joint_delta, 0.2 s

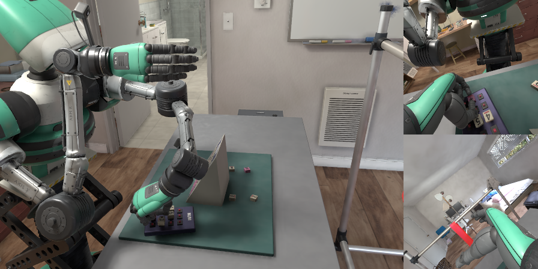R joints 64 2 -25 133 5 -91 99, 498 8 440, 55 83 -13, 84 -53 15, 96, tips 15 -12 123, 21 106 124, 4 106 125, -13 107 122, -28 104 102. L joints 99 1 -97 60 127 -96 -87, 433 -65 36, -12 21 -97, 87 49 0, 5, tips 18 -32 107, 18 -60 108, 6 -44 65, -10 -42 57, -22 -41 52. Torso joints 175. Camera 837 -592 575, -39 81 -43, 91 42 -4

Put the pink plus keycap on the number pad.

L500500500501500500500495t500497498i501505498m500500500r500500500l501501501
